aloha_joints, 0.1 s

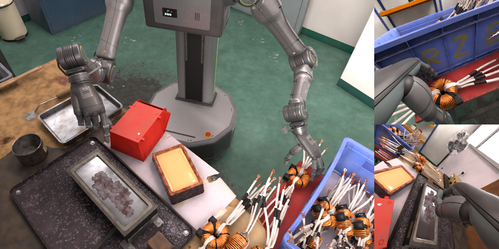R joints 48 7 96 29 -99 -24, 738 -102 369, 17 -2 -98, 65 75 10, 0, tips 44 98 102, 25 119 149, 6 48 76, -11 45 70, -26 44 65. L joints -11 42 103 6 -63 86, 478 625 62, 30 -9 -95, -41 -91 -5, 102, tips 18 3 148, 25 -117 149, 5 -115 149, -15 -115 145, -33 -116 126. Torso joints 561. Camera 1268 389 1113, -63 -21 -74, -30 95 -1
[-0.197, 0.741, 1.796, 0.099, -1.094, 1.508, 0.89, 0.018, 0.003, 0.148, 0.025, -0.117, 0.149, 0.005, -0.115, 0.149, -0.015, -0.115, 0.145, -0.033, -0.116, 0.126, 0.835, 0.121, 1.682, 0.514, -1.729, -0.420, 0.00, 0.044, 0.098, 0.102, 0.025, 0.119, 0.149, 0.006, 0.048, 0.076, -0.011, 0.045, 0.070, -0.026, 0.044, 0.065, 0.561]

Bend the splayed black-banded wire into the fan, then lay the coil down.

[-0.262, 0.804, 2.000, 0.126, -1.233, 1.576, 0.88, 0.018, 0.004, 0.147, 0.025, -0.115, 0.149, 0.005, -0.115, 0.149, -0.015, -0.115, 0.145, -0.033, -0.115, 0.126, 0.835, 0.121, 1.683, 0.514, -1.729, -0.420, 0.00, 0.045, 0.098, 0.103, 0.025, 0.119, 0.149, 0.006, 0.048, 0.076, -0.012, 0.045, 0.070, -0.025, 0.044, 0.065, 0.560]
